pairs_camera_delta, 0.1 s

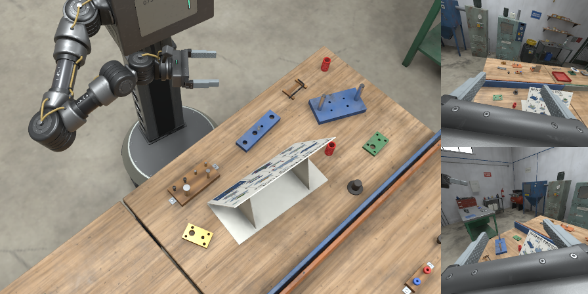R -20 -229 1443, 99 -2 10, 7 79 -61, 110. L 359 -546 1511, 50 86 -13, -85 46 -25, 110. Base. Camera 1679, 1 -48 -88

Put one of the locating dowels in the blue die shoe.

R: position x=+0 y=-2 z=+0 rotation rx=-0.1 ry=+0.0 rz=+0.0 | L: position x=+0 y=-1 z=+0 rotation rx=-0.1 ry=+0.0 rz=+0.0 | base forward=+5 left=+0 turn_left=-2.9
